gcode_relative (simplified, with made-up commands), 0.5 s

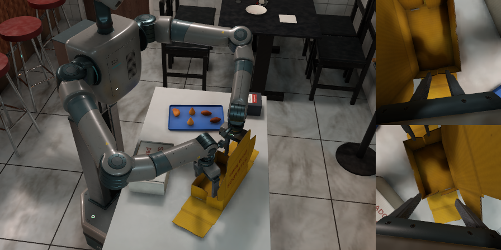R 606 -126 137, -2 12 -99, 90 -42 -7, 110. L 607 121 84, -1 0 -100, -100 2 1, 46. Base. Camera 1053 -1013 1371, -38 63 -67, 85 52 0

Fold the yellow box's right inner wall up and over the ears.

T1 G91 G1 X-3.2 Y14.3 Z-47.0 A-1.6 B5.1 C-25.1 S97.1
T2 G91 G1 X0.0 Y0.0 Z0.0 A0.0 B0.0 C0.0 S46.7
